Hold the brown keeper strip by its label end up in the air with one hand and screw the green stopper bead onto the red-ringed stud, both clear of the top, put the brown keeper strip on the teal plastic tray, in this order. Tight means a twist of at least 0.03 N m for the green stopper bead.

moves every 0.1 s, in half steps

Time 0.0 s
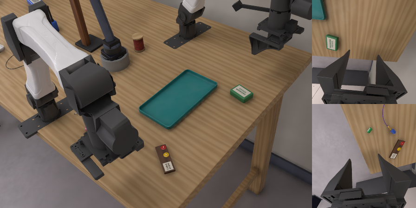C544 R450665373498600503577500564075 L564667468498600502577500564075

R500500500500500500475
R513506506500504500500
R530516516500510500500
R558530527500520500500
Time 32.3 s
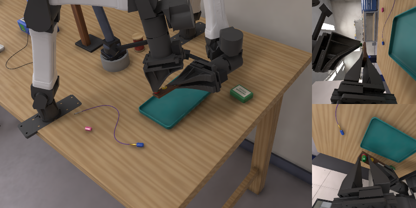C544 R484660423517597481504519598023 L494664426419502442516597480007

R502498501476370524500
R500498500476370524500
R498496499476370524500
R500496500475370526500
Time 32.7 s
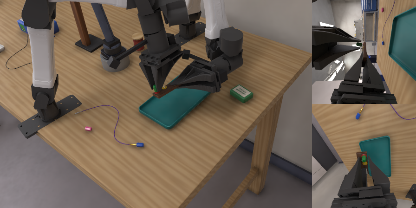C544 R484660423517597481427526563023 L494664426419502442516597480007

R500496500477368527500
R501498498478370525500
R499498497481386522487
R500500504494464508500
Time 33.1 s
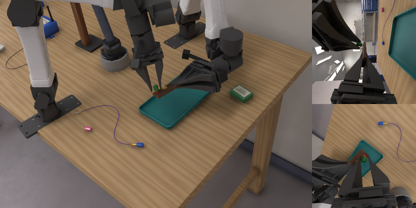C544 R484660422517597481402514484021 L494664426419502442516597480007

R500500504509554489500
R500500500519612478500
R500500500522628475500
R501500503523630473500
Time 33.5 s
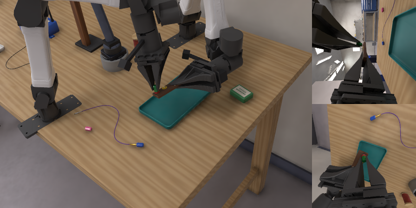C544 R483660422516597480410522536012 L494664426419502442516597480007

R501500503523632473500
R503500503523632473500
R503498503523632473500
R503496503524630471500
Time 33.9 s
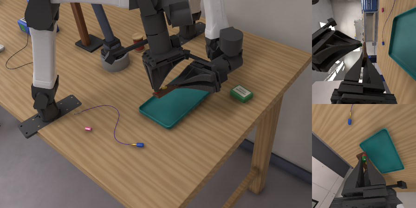C544 R483660422516597481475523594012 L494664426419502442516597480007

R503494503522630471500
R504496502521630472500
R505496502524632471500
R505496502524632471500
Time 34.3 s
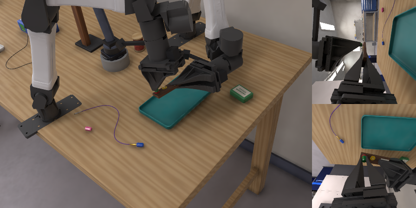C544 R483660422516597481559506581012 L494664426419502442516597480007

R504496502522630471500
R504496502522630471500
R504496502522632471500
R504496502524630471500
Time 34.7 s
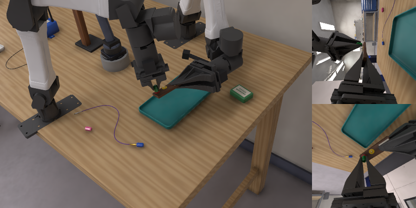C544 R483660423516597480599485508012 L494664426419502442516597480007

R504496502521622472500
R504496502515582481500
R501496498507538490500
hold
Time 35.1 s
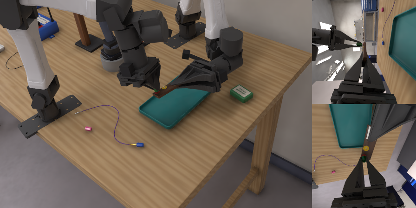C544 R484660423517597481584476452012 L494664426419502442516597480007

hold
R500498500491454509511
R498498499485404519500
R499498502479374526500
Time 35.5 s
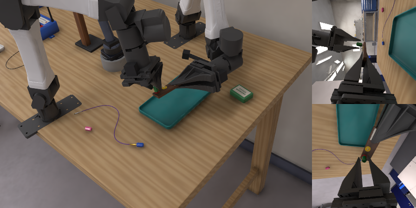C544 R483660423517597481595479478023 L494664426419502442516597480007

R500500500477370527500
R499502497477370527500
R501502498477368527500
R501500498477370527500
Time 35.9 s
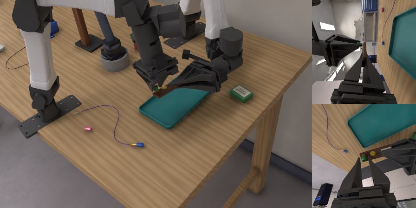C544 R483660423517597481580498561023 L494664426419502442516597480007

R503500499477368527500
R503502499477370527500
R503502499477370527500
R503500499477372527500
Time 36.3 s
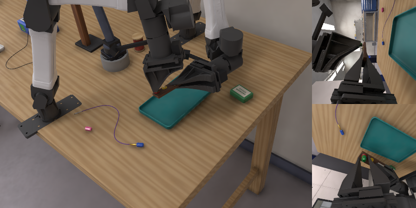C544 R484660423517597481505519598023 L494664426419502442516597480007

R502498501477370527500
R499500502477370527500
R499498502475368526500
R500496500476368524500
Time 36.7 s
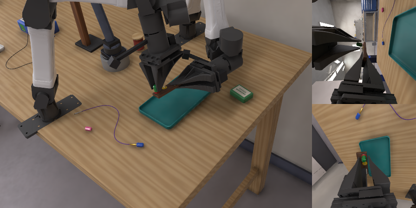C544 R484660423516597481426525562023 L494664426419502442516597480007

R500496500476370524500
R501496498478370525500
R501498498481388522487
R501500503494464508500
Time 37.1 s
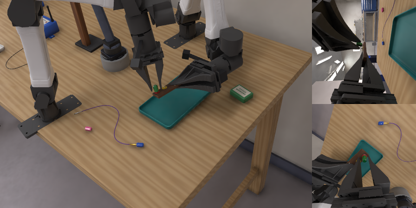C544 R484659422517597481402514484021 L494664426419502442516597480007

R500502504509554489500
R500500500519612478500
R500500500522630475500
R501500503523632473497
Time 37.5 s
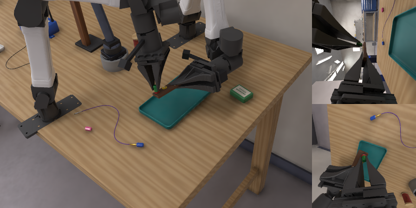C544 R483660422516597480410522537012 L494664426419502442516597480007

R501500503523630473500
R501500503523632473500
R503498503523632473500
R503496503524632471500
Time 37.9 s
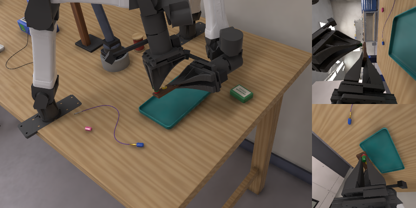C544 R483660422516597480475523594012 L494664426419502442516597480007

R503494503524630471500
R504496502524630471500
R504498502524630471500
R504498502524630471500
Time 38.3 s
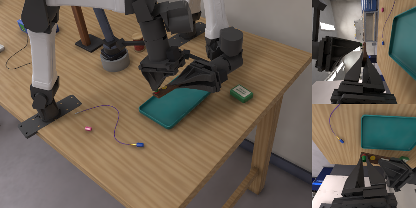C544 R483660422516597481558506581012 L494664426419502442516597480007

R504496502524630471500
R504496502523630473500
R504496502521630472500
R504496502522630471500
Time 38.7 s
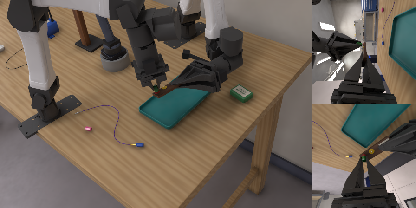C544 R483660422516597480599485508012 L494664426419502442516597480007

R503496503521622472500
R503496503515584481500
hold
hold
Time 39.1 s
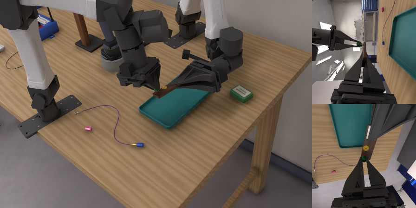C544 R484660423516597480584476452012 L494664426419502442516597480007

hold
R500498500492454507511
R500498500485404518500
R502498501479374526500
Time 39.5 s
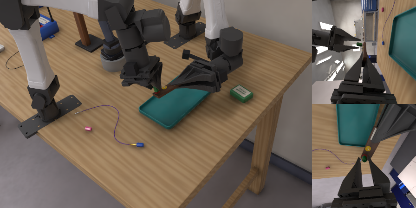C544 R483660423517597481595479478023 L494664426419502442516597480007

R503500499477370527500
R499502497477370527500
R500502500479368528500
R500500500479368528500
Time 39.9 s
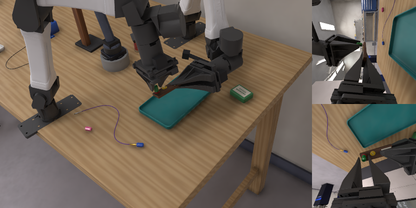C544 R483660423517597481580498560023 L494664426419502442516597480007

R503500499477368527500
R503500499477368527500
R503502499477370527500
R503500499475370526500
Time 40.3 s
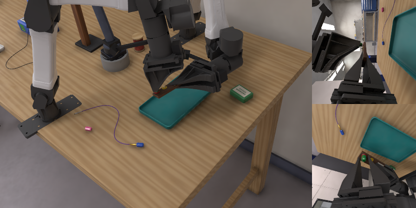C544 R484660423517597481504519598023 L494664426419502442516597480007

R502498501476370524500
R502498501477370527500
R500496500477370527500
R500496500476370524500
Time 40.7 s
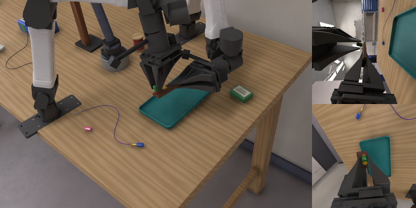C544 R484660423516597481426525563023 L494664426419502442516597480007

R499496502476368524500
R500498500478370525500
R501500498481386522487
R499500502494464508500
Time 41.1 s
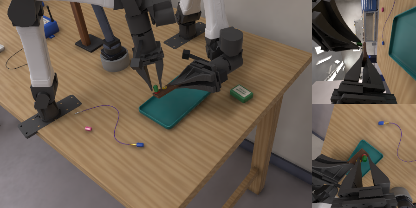C544 R484659422517597481402514484023 L494664426419502442516597480007

R498500504509554489500
R500500500519612478500
R501500498522628475500
R501500503523632473497
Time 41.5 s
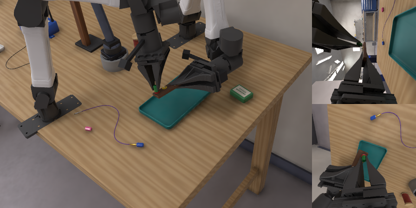C544 R484660422516597480410523537012 L494664426419502442516597480007

R501498503523632473500
R501498503523630473500
R501498503523630473500
R501496503524632471500
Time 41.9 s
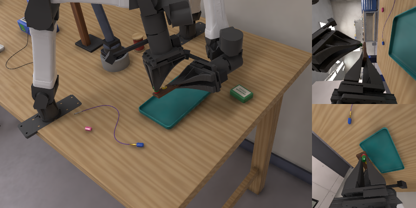C544 R483660422516597480475523594012 L494664426419502442516597480007

R503494503524630471500
R503496503523630473500
R503496503523630473500
R503496503524632471500
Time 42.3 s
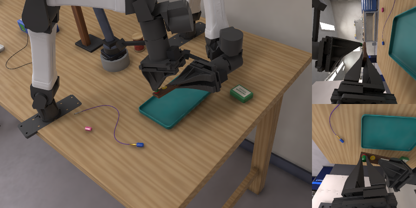C544 R483660422516597480558507581012 L494664426419502442516597480007

R503496503525632470500
R503496503525632470500
R503496503524630471500
R505496504524630471500
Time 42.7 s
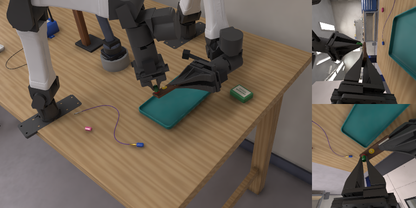C544 R483660422516597480599485508012 L494664426419502442516597480007

R505496504521622472500
R504496502515582481500
R504496502507536490500
hold
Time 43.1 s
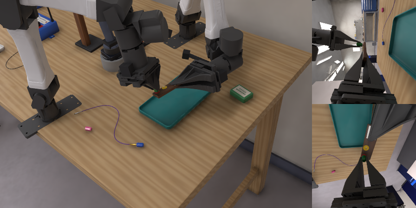C544 R483660423516597480585476452012 L494664426419502442516597480007

hold
R502498501494454508511
R502498501485406518500
R502498501480374524500
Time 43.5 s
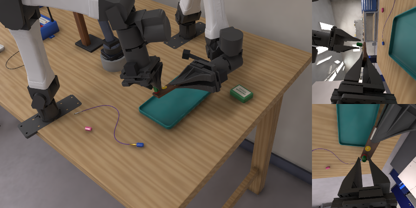C544 R483660423516597481595480478023 L494664426418502442516597480007

R502498501478370525500
R501500498477370527500
R502502501477368527500
R500502500479368528500
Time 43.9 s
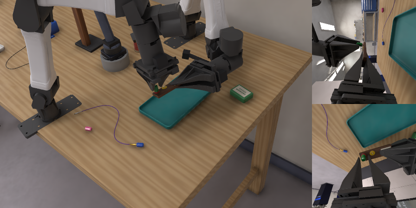C544 R484660423517597480580498561023 L494664426418502442516597480007

R500500500477368527500
R503500499477370527500
R503502499477370527500
R503500499477370527500
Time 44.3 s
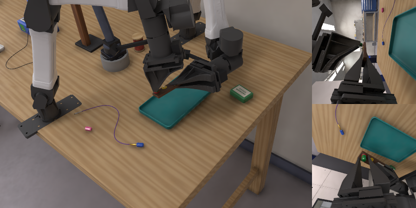C544 R484660423517597481504519598023 L494664426418502442516597480007

R502498501476370524500
R499500502475368526500
R499498502477370527500
R503496499478370525500
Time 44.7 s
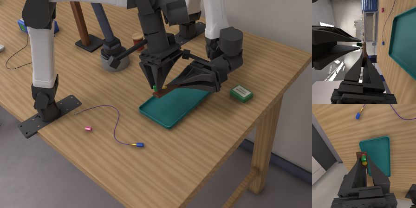C544 R484660423516597481426525562023 L494664426418502442516597480007

R501494498476370524500
R499496497476370524500
R500498500479386521487
R501500503495466506500
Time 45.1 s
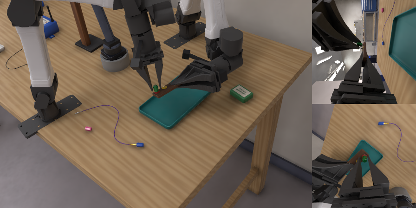C544 R484659422517597480402514484012 L494664426418502442516597480007

R502500505509554489500
R500500500519612478500
R500500500522630475497
R502500505523630473500
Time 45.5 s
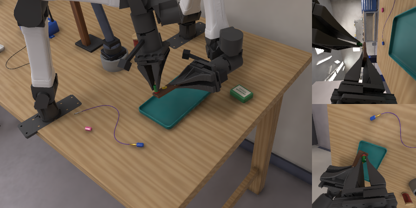C544 R483660422516597480410522537012 L494664426418502442516597480007

R503500503523630473500
R503500503524630471500
R505498504524632471500
R505496504524632471500
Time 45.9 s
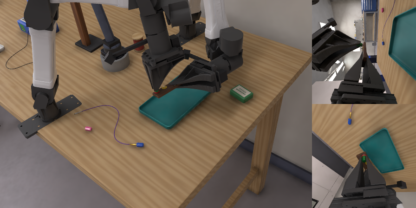C544 R483660422516597480474523594012 L494664426418502442516597480007

R505494502524632471500
R507494503524630471500
R507496503524628471500
R505496502522630471500
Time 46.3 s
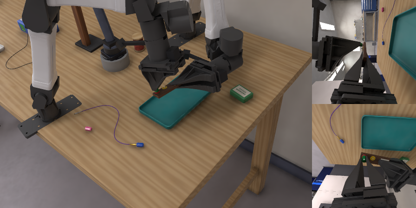C544 R483660422515597481558507581012 L494664426419502442516597480007

R505496502522632471500
R505496502525632470500
R505496502525630470500
R505496502522628471500
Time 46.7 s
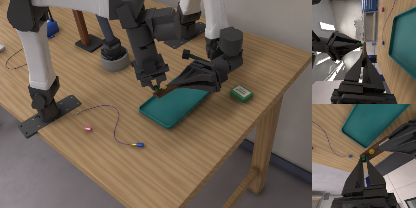C544 R483660423516597481599485508012 L494664426419502442516597480007

R504496502521622474500
R503496499515584481500
R502496501507538490500
hold
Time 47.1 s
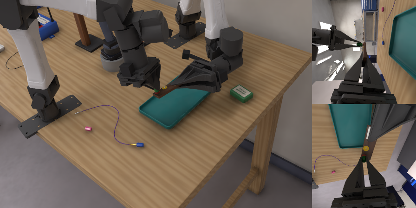C544 R484660423516597481584476452012 L494664426419502442516597480007

hold
R500496500492452507511
R500498500485404518500
R502498501479374526500
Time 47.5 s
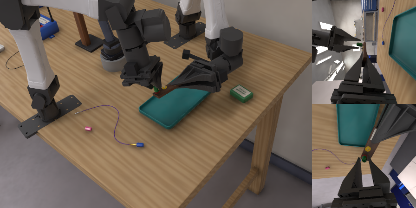C544 R484660423517597481595479478023 L494664426419502442516597480007

R501500498477370527500
R499500497477370527500
R500500500477368527500
R502500501477368527500
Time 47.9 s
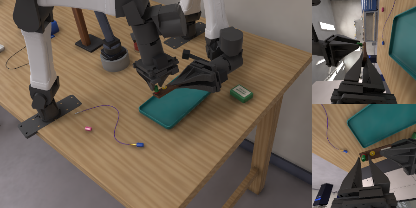C544 R484659423517597481579498561023 L494664426419502442516597480007

R502502501477370527500
R503502499477370527500
R503502499477368527500
R503500499477370527500
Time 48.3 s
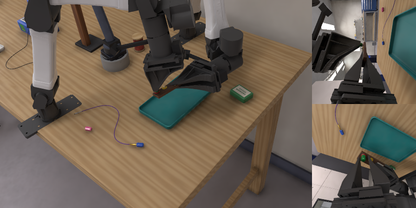C544 R484660423517597481505519598023 L494664426419502442516597480007

R502498501476370524500
R500500500477368527500
R500496500477370527500
R501494498476368524500
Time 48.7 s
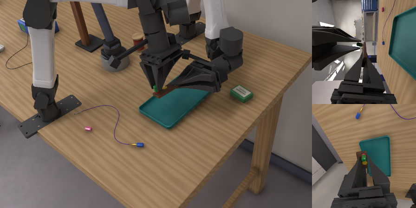C544 R484660423516597481426525563023 L494664426419502442516597480007

R500496500476370524500
R500498500478370525500
R501500498479386521487
R499500502495466506500
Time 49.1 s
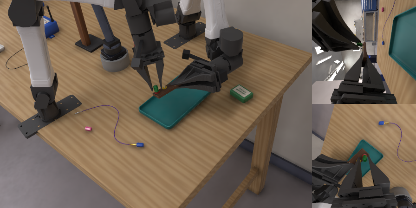C544 R484659422517597481402514484018 L494664426419502442516597480007

R500500504509554489500
R502498501519610478500
R500498500522628475500
R501498503523632473500
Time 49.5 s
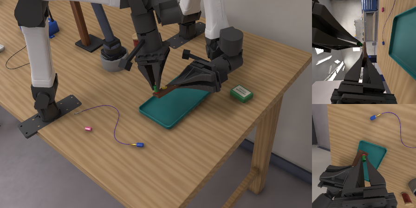C544 R484660422516597481410522537011 L494664426419502442516597480007

R503498503523632473500
R503498503523632473500 L499498497
R503498503523630473500
R503496503524630471500
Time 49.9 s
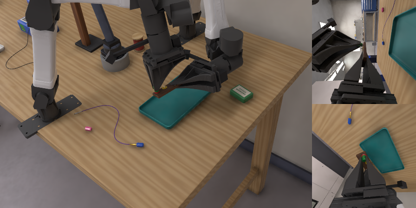C544 R483660422516597481474523594011 L494664426419502442516597480007

R503494503524632471500
R503494503524630471500
R503496503524632471500
R505496502524630471500
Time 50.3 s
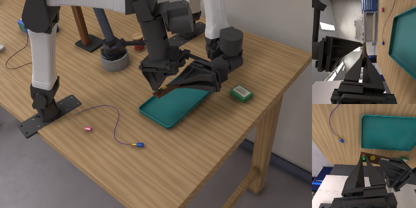C544 R483660422516597481558506581011 L494664426419502442516597480007

R505496502524632471500
R505496502524632471500
R505496504522630471500
R505496504522630471500
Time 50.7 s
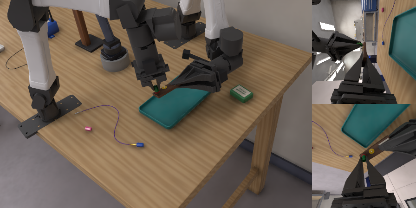C544 R483660422516597480599485508011 L494664426419502442516597480007

R505496504521622472500
R505496504515582481500
R504496502508538488500
hold
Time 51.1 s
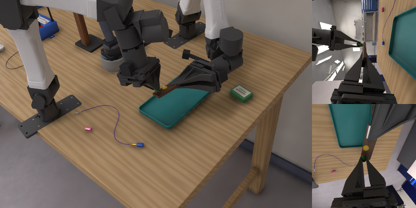C544 R484660423516597480584476452011 L494664426419502442516597480007

hold
R503496503494452508512
R501496503487404518500
R503496503480374524500
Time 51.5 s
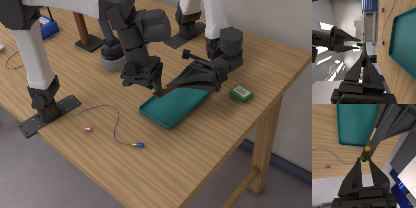C544 R484660423516597481595479478023 L494664426419502442516597480007

R502498501478370525500
R501500498477368527500
R500502500476368529500
R500502500476368529500
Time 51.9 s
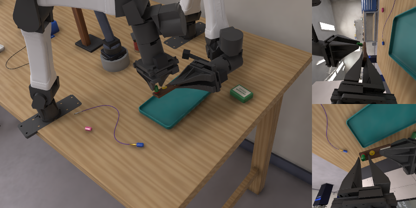C544 R484659423517597481580498560023 L494664426419502442516597480007

R502502501477368527500
R503502499477370527500
R503502499477370527500
R503500499477370527500
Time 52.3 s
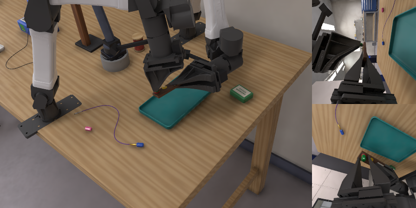C544 R484660423517597480504519598023 L494664426419502442516597480007

R502498501478370525500
R500500500477370527500
R500496500475368526500
R500494500476368524500
